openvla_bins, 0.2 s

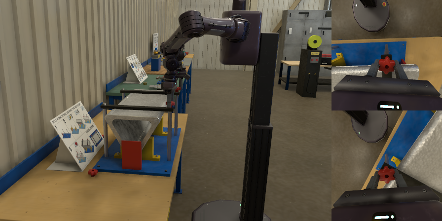R 70 -140 2011, -2 96 27, -88 11 -46, 42. L 24 -34 1627, 0 97 26, -24 25 -94, 42. Base. Camera 715, 2 -96 -27

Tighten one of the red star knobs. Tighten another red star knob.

128 128 128 127 214 151 74 128 128 129 125 212 151 75 128 128 128
